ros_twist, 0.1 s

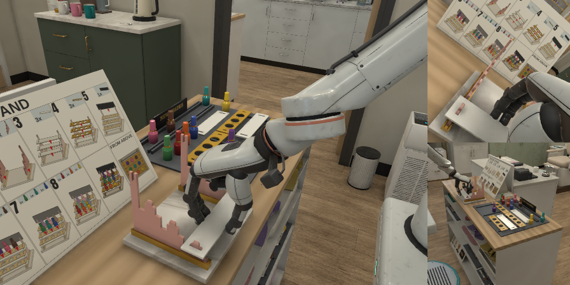R 498 212 58, 3 -1 -100, 100 -5 3, 41, tips 22 33 177, 34 95 178, 9 96 178, -15 61 79, -31 59 72. Base. Camera 299 673 509, 36 -79 -49, -90 -44 4

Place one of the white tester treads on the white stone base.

twist: {linear: {x: -0.001, y: 0.000, z: -0.032}, angular: {x: 0.00, y: 0.00, z: 0.00}}
gripper: {position: 0.026}
thumb: {thumb_x: 0.000, thumb_y: 0.000, thumb_z: 0.000}
index: {index_x: 0.000, index_y: 0.000, index_z: 0.000}
middle: {middle_x: 0.000, middle_y: 0.000, middle_z: 0.000}
ring: {ring_x: 0.000, ring_y: 0.000, ring_z: 0.000}
little: {little_x: 0.000, little_y: 0.000, little_z: 0.000}
cmd_vel: {linear: {x: 0.000, y: 0.000}, angular: {z: 0.00}}
